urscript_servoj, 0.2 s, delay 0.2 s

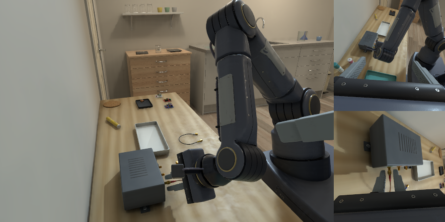R joints -18 48 16 109 97 -81 79, 476 -153 46, 39 -65 -65, -4 -72 70, 17. L joints -1 0 1 98 36 82 93, 376 112 332, 2 -83 -56, -99 -8 8, 110. Torso joints 447. Camera 606 258 431, -27 -88 -39, -95 30 -3
servoj([-0.3063, 0.8404, 0.2720, 1.8964, 1.6936, -1.4134, 1.3753]) # right
rq_move(215) # right
servoj([-0.0093, 0.0000, 0.0108, 1.7084, 0.6364, 1.4268, 1.6165]) # left
rq_move(0) # left
set_torso([0.447])

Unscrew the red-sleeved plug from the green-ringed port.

servoj([0.0361, 0.5365, 0.4165, 2.0554, 1.7772, -0.8249, 1.3522]) # right
